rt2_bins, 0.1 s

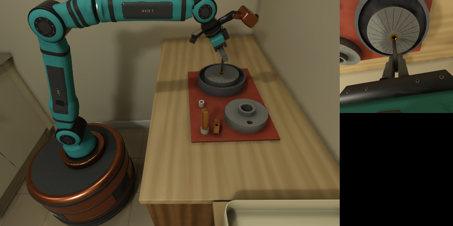R 830 -277 139, 40 -14 -91, 34 94 0, 9. Camera 365 -933 567, 21 70 -68, 93 -36 -9

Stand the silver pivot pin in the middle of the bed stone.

0 128 128 126 128 128 128 255
